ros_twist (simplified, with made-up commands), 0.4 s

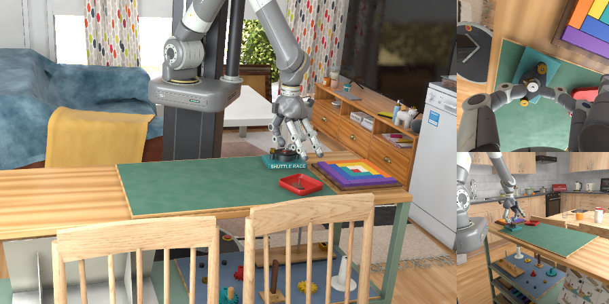R 289 477 909, 1 3 -100, 64 77 3, 21, tips 0 -23 158, 30 124 157, 0 21 160, -30 124 158. Base. Camera 1933 750 1494, -90 -26 -35, -29 95 6

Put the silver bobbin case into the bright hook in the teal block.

twist: {linear: {x: 0.003, y: -0.013, z: 0.110}, angular: {x: 0.40, y: 0.12, z: -0.29}}
gripper: {position: 0.085}
thumb: {thumb_x: 0.000, thumb_y: -0.074, thumb_z: 0.044}
index: {index_x: 0.000, index_y: 0.000, index_z: 0.000}
middle: {middle_x: 0.000, middle_y: 0.075, middle_z: 0.045}
ring: {ring_x: 0.000, ring_y: 0.000, ring_z: 0.000}
cmd_vel: {linear: {x: 0.000, y: 0.000}, angular: {z: 0.000}}
